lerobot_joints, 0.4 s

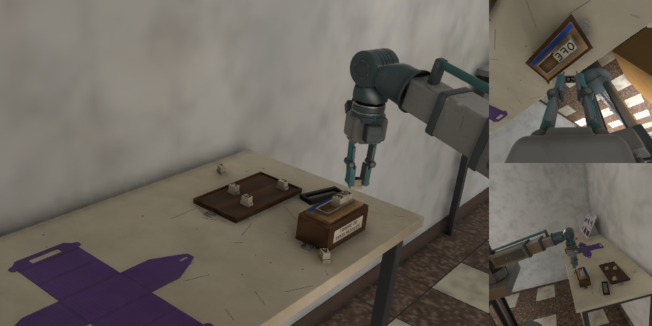R joints 10 101 79 51 0 -101 26, 620 -105 142, 0 0 -100, -60 -80 0, 18. Torso joints 617. Base. Camera 19 989 659, 59 -71 -38, -75 -66 8
{"j1.pos": 10.4, "j2.pos": 101.0, "j3.pos": 79.5, "j4.pos": 50.6, "j5.pos": -0.2, "j6.pos": -100.8, "j7.pos": 26.4, "grip.pos": 19, "t1.pos": 617.5, "forward.pos": 0.0, "left.pos": 0.0, "turn_left.pos": 0.0}

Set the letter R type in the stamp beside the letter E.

{"j1.pos": 7.6, "j2.pos": 98.8, "j3.pos": 93.4, "j4.pos": 65.4, "j5.pos": 0.0, "j6.pos": -99.1, "j7.pos": 77.8, "grip.pos": 13, "t1.pos": 617.4, "forward.pos": 0.0, "left.pos": 0.0, "turn_left.pos": 0.0}
